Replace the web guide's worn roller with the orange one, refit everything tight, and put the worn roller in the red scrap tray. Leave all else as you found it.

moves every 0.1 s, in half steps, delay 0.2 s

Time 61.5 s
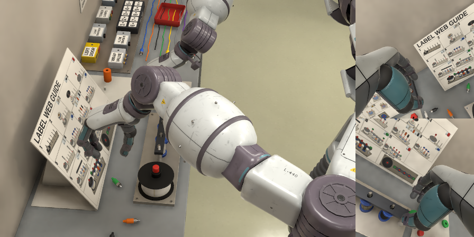C542 R491774591500600500400500509046t532521654i533587654m509587654e556688695 L464725481500600500600500491044t521474653i530410655m506410654e568678394

R558502475t498503499e500510497
R527502440t501500500e458512466
R502502417i501496500e434514445
R487502416i501487499e432512441
R459500449i500488498m501494499e452502457
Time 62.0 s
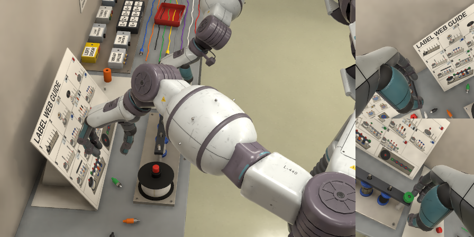C542 R501774594499600500400499510043t520530653i533599655m509588654e561689699 L464724482500600499600500491044t521474653i530410655m506410654e567678394

R432500492i500498499m501490498e476494481
R441494535i500501500m500497499e511486512
R477498558i500503501e537488534
R501500570m500501500e552490547
R514502570e556492549
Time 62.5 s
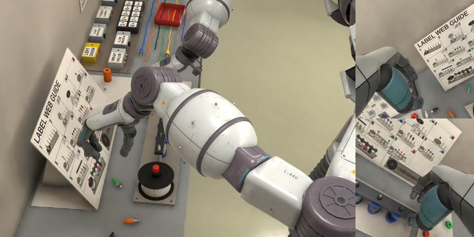C542 R490774586500600501400500509038t521528653i534586654m509587654e552689691 L464725481500600500600500491044t521474653i530410655m506410654e568678393

R541502551t488509499e553498542
R569502516t493510499e539504528
R560502473t499502500e498510496
R527502440t502500500e458514466
R501502419e434516445
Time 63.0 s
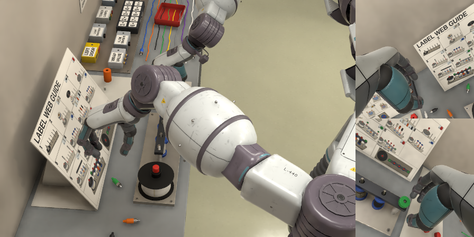C542 R498774598500600500400500509039t519529653i534588655m509588654e564688701 L463725482500600499600500491044t521474653i530410655m506410654e568678394

R487504416t502499500i501487498e432514441
R458502446i499488498e451502456
R432500492i500498500m500490499e478492480
R441494535m500497500e511486512
R477498558i500503501e537488534
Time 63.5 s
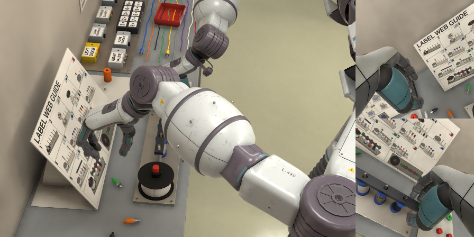C542 R497775583500600500400500509039t521528653i534586654m509590654e551691691 L463725481501600499600499491044t521474653i530410655m506410654e567678394

R502502568m500501500e551492545
R512502568t493502500e556492549
R541504551t488509499e552498544
R568502518t492511499e539504528
R560502473t499503500e500510497
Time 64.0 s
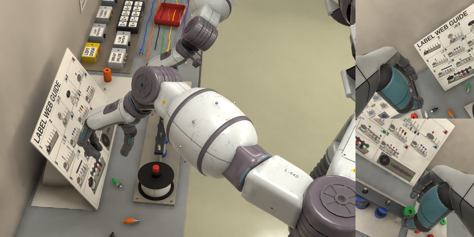C542 R492774595500600500400500509047t525520654i534588655m509588654e559688698 L464725481500600500600500491044t521474653i530410655m506410654e568678394

R527500440t502500500e459512465
R503502418e434514445
R495504417t501499500i501487498e433514442
R499502440i500488498m501494499
Rt500499500i500497500m501488498
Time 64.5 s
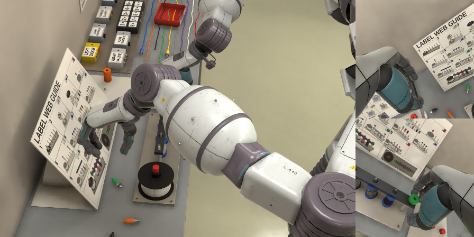C542 R500774590499600500401499510045t521529653i534596656m508594655e557690696 L463725482500600499600500491044t521474653i530410655m506410654e567678394

Ri500501501m500493499
Ri500502500m500496499
R493502502
R458502508
R428500517e494490498
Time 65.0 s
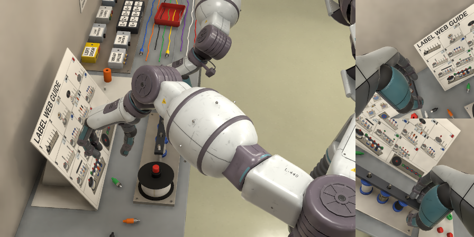C542 R501774583500600500400500509039t521528653i534587655m510588655e552692690 L464724481500600499600500491044t521474653i530410655m506410654e568678394

R440498537m500501500e510484513
R477498555m500502500e535486533
R502498568m500503501e552490547
R515500571e557492548
R545504553t488509498e552498544
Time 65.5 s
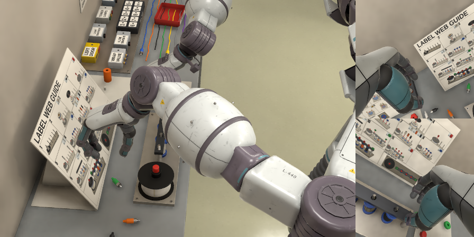C542 R490774589500600500400500508041t528526654i534588654m509586654e554689693 L463725481500600500600500491044t521474653i530410655m506410654e568678394

R569502519t491512498e539504528
R560504473t498503500e500512497
R526500439t501500501e458512466
R502500417e434514445
R489502417t502499500i500488499e432514441
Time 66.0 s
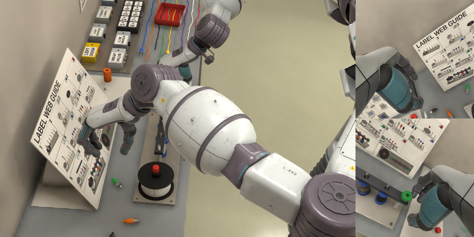C542 R501774597499600500400499509039t519530653i533591655m509588655e564689701 L463724482500600499600500491044t521474653i530410655m506410654e567678394

R459500449i499489499e452502457
R432500492i500498500m500490498e478492480
R441496535i500501500m500497499
R477498558
R502502568m500501500
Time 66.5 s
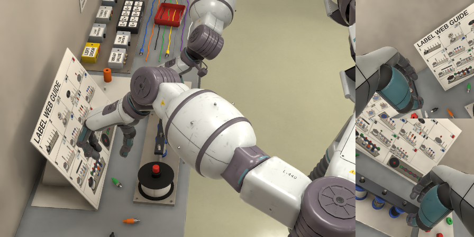C542 R493775584500600501400500509038t521529653i534585654m509588655e551691690 L463725481500600500600500491044t521474653i530410655m506410654e568678394

R515502568t492502499e556490549
R543504552t488508499e552492544
R568502518t492511498e539500528
R560502473t499503500e500512497
R524498440t501500500e458512466
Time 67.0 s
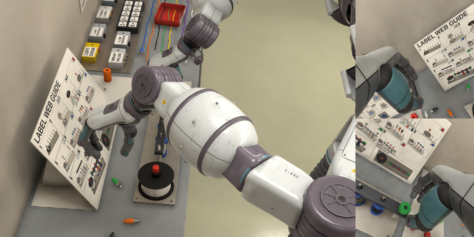C542 R494774598500600500400500509041t521526653i534587654m509588654e562688700 L464725481500600500600500491044t521474653i530410655m506410654e568678394

R502502417e434514445
R489504417t502499500i500487499e433514442
R460502451i500490499m501493499e454502458
R433502495i500498500m500491498e476494481
R440494537i500502500m500498499e510486513
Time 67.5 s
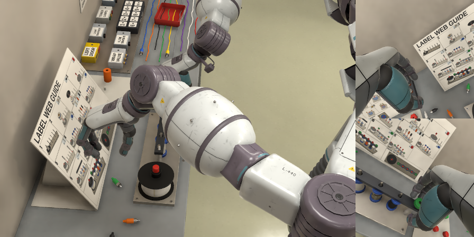C542 R499774586499600500400499509043t521529653i534588655m509595656e554691693 L463725482500600499600500491044t521474653i530410655m506410654e567678394

R476498560e537488534
R502502568m500501500e552490547
R509500566t493503500m500501501e554492545
R522500543t489511499e540496534
R533498506t495510499e517500514
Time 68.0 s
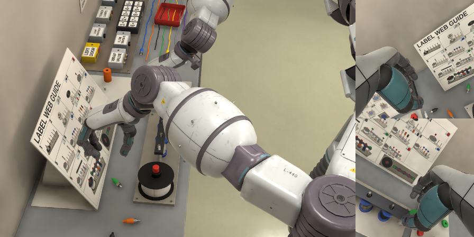C542 R491774592500600500400500509048t530519654i534588654m509587654e557689695 L464725481500600500600500491044t521474653i530410655m506410654e568678394

R525496474t500502500
R508496461
R500500467
R499502482t501499500
hold
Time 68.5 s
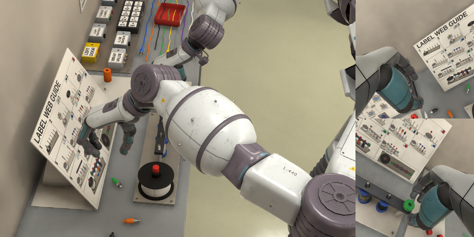C542 R496773593500600500400500509038t520529653i534588654m509588655e559689698 L463725482500600499600500491044t521474653i530410655m506410654e567678394

R500500500
hold
hold
hold
hold
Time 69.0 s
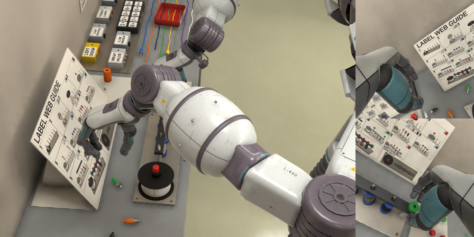C542 R496773591500600500400500509039t521528653i534588654m509588655e558690696 L463725482500600499600500491044t521474653i530410655m506410654e568678394

Rt500504500i500497500m500496500
Rt500505500i500496500m500494500
Rt500505500i500496500m500494500
Rt500504500i500496500m500494500
Rt500504500i500496500m500494500
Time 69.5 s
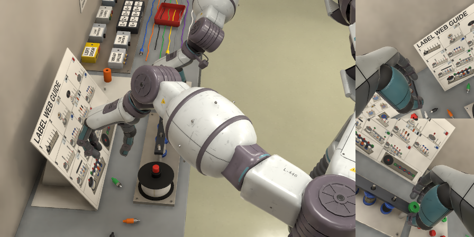C542 R496773591500600500400500509033t521531653i534585654m509585655e558690696 L463725481500600499600500491044t521474653i530410655m506410654e568678394

Rt500504500i500496500m500494500
Rt500499500i500496500m500499499
Rt500499500i500496500m500500499
Ri500496500
Ri500495500
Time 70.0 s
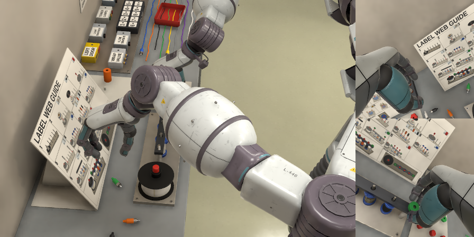C542 R496773591500600500400500509024t521535654i534579654m509578655e558690696 L463725481500600500600500491044t521474653i530410655m506410654e568678394

Rt501505499i500499499m500498499
Rt501513497i499496498m500495498
Rt501516496i499495498m500493498
Rt501516496i499493498m500492497
hold
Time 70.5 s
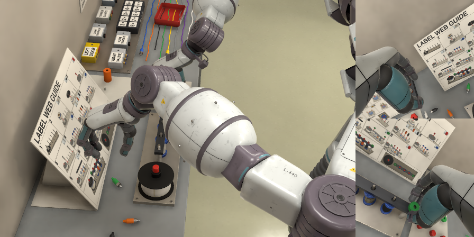C542 R496773591500600500400500509021t521536653i534576654m509578654e558690696 L463725481500600500600500491044t521474653i530410655m506410654e568678394

R500498500i498492498
R500496500m499492497
R500496500
R500496500 L505508509
R500494500 L517520526
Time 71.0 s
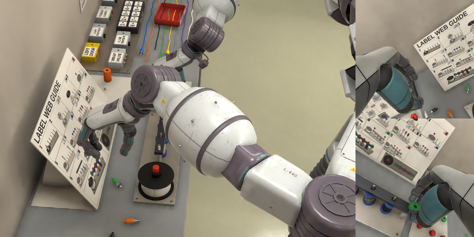C542 R496773591500600500400500509019t521537653i533576654m509578654e558690696 L463725481500600499600500491044t521474653i530410655m506410654e568678394

R499484504 L531536548
R497466510e505476509 L543548568
R485462532e521470522 L550558578
R472476562t501516495m500492497e543476536 L551562581
R460492589e559482544 L551560584
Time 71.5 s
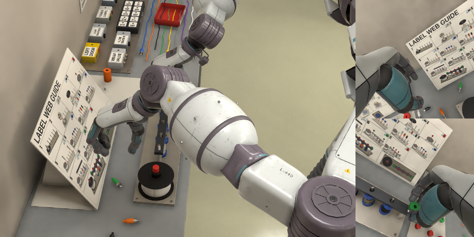C542 R496769592500600500400500509019t521537653i533576654m509578654e558688697 L469731490500600500600500491044t521474653i530410655m506410654e565680395

R457500599e562486544 L551562584
R457506599t502518495i499491497m499490496e559490539 L549558587
R460516593t502520494i499490497m499489496e551496533 L543556588
R464536578t502522493i499489496e537506521 L539554589
R474558556e520518511 L534550593
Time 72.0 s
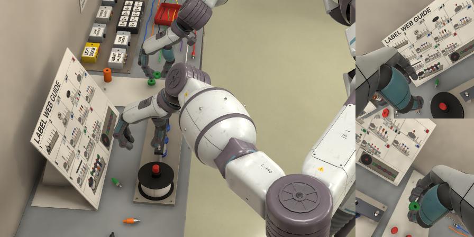C542 R486766612500600500400500509019t521537653i533576654m509578654e571683707 L482747511500600499600500491044t521474653i530410655m506410654e555687402

R484574533e506528499 L530546598e431534571
R493586515e495536493 L525544601e429536579
R498584503e490536490 L517538600e433536585
R501580498499500502500e489536488 L515536601e436540590
R501564498 L510530590e447534583
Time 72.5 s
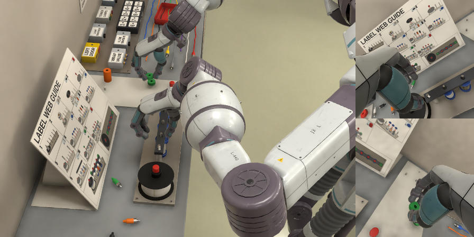C542 R480781626501600500400500509018t521538653i534574654m508578654e575688709 L490759536500600499600500491044t521474653i530410655m506410654e538697419

R501546498 L508522573e459526567
R500524500t501518495i498493498 L505512545
R501510498t501514496i498495498m500491496 L502506520
Rt501515496
Rt501518495i498493498m500490496
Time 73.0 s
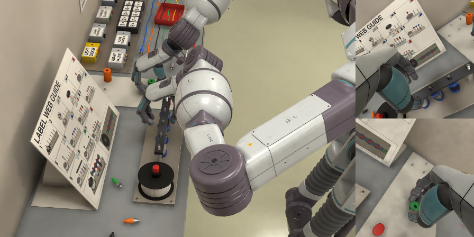C542 R480796626500600500400500509018t521538653i534574654m508577654e573694706 L493766556500600499600500491044t521474653i530410655m506410654e525704438

Rt502520494i498492498m500489496
Rt502521493i498491497m500488495
R500500500
hold
hold
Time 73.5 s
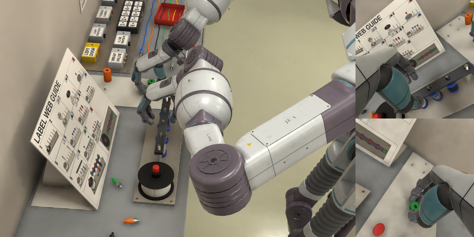C542 R480796626500600500400500509018t521538653i534575654m508578654e573694706 L493766557500600499600500491044t521474653i530410655m506410654e525705439

hold
R500502500t501518495i499493498m500490496 Li500501500m500501500
Rt500507498i499497499m500496498 Lt500497500i500503500
Rt500499500i500501500m500500501 Lt500500501i500501500
Rm500501500 Lt500496500i500503500m500502500
Ri500501500 Lt500501500i500499500m500501500
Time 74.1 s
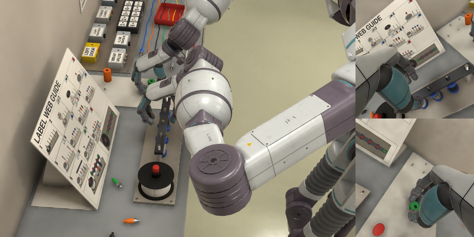C542 R480796626500600500400500509018t521538653i534575654m508578654e573694706 L493766556500600499600500491043t521473653i530411655m506410654e525705439

Rt500500499i500501500m500501500
Rt500498500i500502500m500502500 Lt500501500i500499500
Rt500494500i500508500m500506500
Rt501489500i499514500m501511499
Rt501490501i500513501m501511500
hold
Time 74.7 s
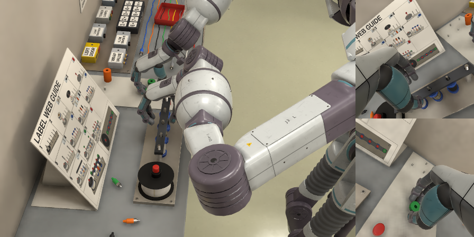C542 R480796626500600500400500509026t521534653i534579654m508582654e573694706 L493766557500600499600500491041t521473653i530411655m506412654e525705439

Ri500502500m500502500
R500498500
R500482500 L500514500
R501458498t500501500m500500501 L501530498
R503434500 L503540500
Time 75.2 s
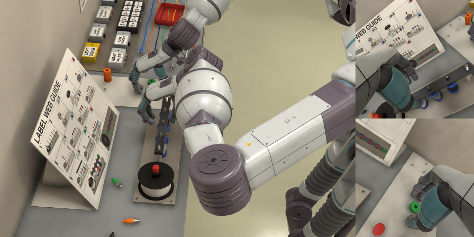C542 R480796626500600500400500509048t522524653i534591654m509592654e573694706 L493766556500600499600500491041t521473653i530411655m506412654e525705439

R504416501e513460513 L503538500
R515412504e520454516 L500534500
R528414507 L500530500
R553426514 L500520500502502501500
R575442518
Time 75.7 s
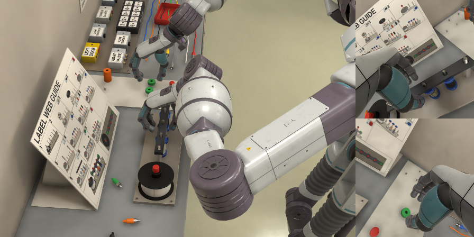C542 R482779626499600500400499509047t522524653i533591654m509592655e577686710 L493775556500600499600500491041t521473653i530411655m506412654e526709439

R578464518 L501500498500500500500
R564484515
R538498510
hold
R500500500 L497502500
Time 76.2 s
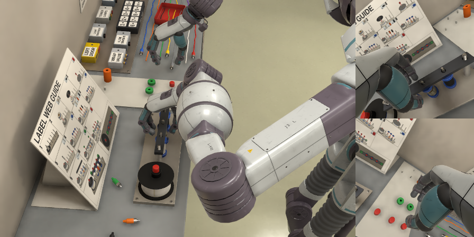C542 R498766630499600500400499509047t522525653i533591654m509592655e593682717 L493777556500600500600500491041t521473653i530411655m506412654e527711439

hold
Lt500499500i500501500m500501500
Lt500496500i500504500m500504500
Lt500495500i500505500m500505500
Li500505500m500505500
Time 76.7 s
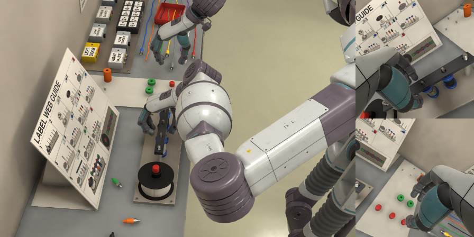C542 R499766630500600500400500509047t522525653i533591654m509592655e594682718 L493777556500600500600500491041t521473653i530411655m506412654e527711439

Lt500496500i500505500m500505500
Lt500496500i500505500m500505500
Lt500496500i500505500m500505500
Lt500496500i500505500m500505500
Lt500499500i500501500m500501500
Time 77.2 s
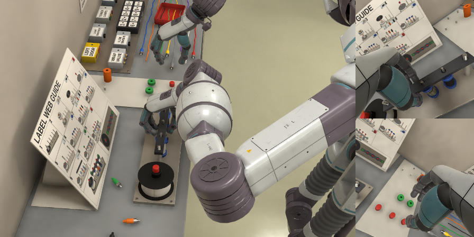C542 R499766630500600500400500509047t522525653i533591654m509592655e594682718 L493777556500600500600500491026t521466653i530419655m506420654e527711439

Lt501490497i500506498m500502498
Lt502482495i500511496m500505497
Lt502478493i500514495m500507497
hold
Lm500508498
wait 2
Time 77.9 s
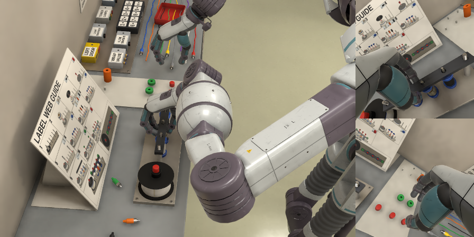C542 R499766630500600500400500509047t522525653i533591654m509592655e594682718 L493777556500600500600500491021t522463653i530422654m506422654e527711439

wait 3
L500498500
hold
L500496500503500500500
L500494500
L501492498503500500500
L500492500503500500500
L500490500503500500500
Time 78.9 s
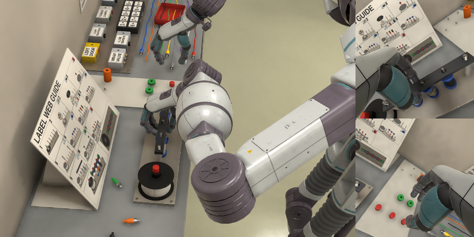C542 R499766630500600500400500509047t522525653i533591654m509592655e594682718 L493777556500600501600500491020t522463653i530422654m506422654e527711438

L500486500e498488496
L500480500e497484498
L500480500e497486498
L502480501
L500480500
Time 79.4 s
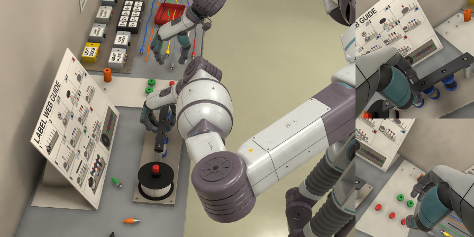C542 R499766630500600500400500509047t522525653i533591654m509592655e594682718 L493773556500600502600500491020t522463653i530422654m506422654e527709437

L500470500
R500500500 L498462499
L500460500
L500464500
L500476500
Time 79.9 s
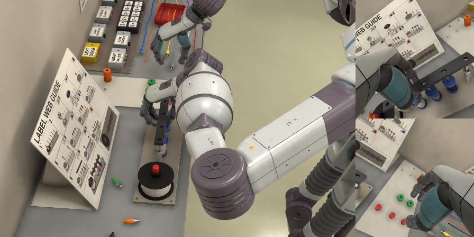C542 R499766630500600500400500509047t522525653i533591654m509592655e594682718 L493766556500600502600500491020t522463653i530422654m506422655e527706437

Le498488499
L500498500
hold
L501500498
L499500482
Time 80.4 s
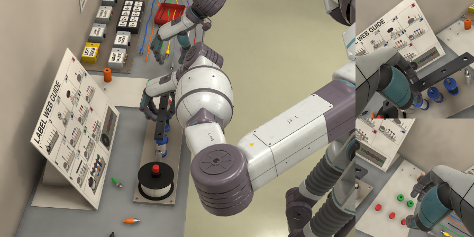C542 R499766630500600500400500509047t522525653i533591654m509592655e594682717 L493762556500600502600500491020t522463653i530422654m506422655e526703437

L495498458
R498500480e479496494 L493498431
R498500455e457498484 L492498410e555480418
R494498424e428504471 L492500397e566474410
R492498404e410510459 L489498394e575472412
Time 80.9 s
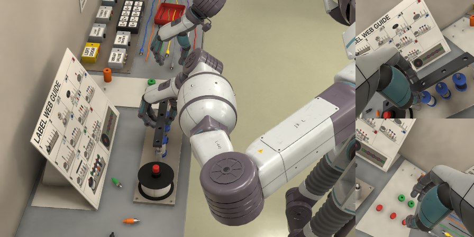C542 R499766628500600500400500509047t522525653i533591654m509592655e593682717 L492762547500600502600500491020t522463653i530422654m506422655e530702430

R489502394e399512448 L491500396e579474417
R490502393e396514441 L491498396e582474422
R490500393e398514435 L492498397e584474426
R492500391e401514429 L492500397e585474432
R490498393e404514421 L492498397e584474439
